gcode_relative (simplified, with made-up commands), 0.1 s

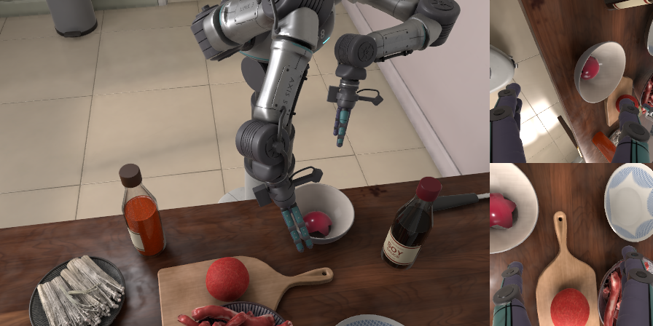R 370 -317 153, 42 8 -91, 80 -50 32, 83, tips 0 -50 96, 8 49 97, -8 49 97. L 275 -85 141, 29 -43 -86, 49 -70 52, 83, tips 0 50 96, 8 -50 97, -8 -50 97. Camera 637 -669 783, -50 45 -74, 67 74 -1

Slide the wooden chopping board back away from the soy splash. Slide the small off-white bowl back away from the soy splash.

G4 P0
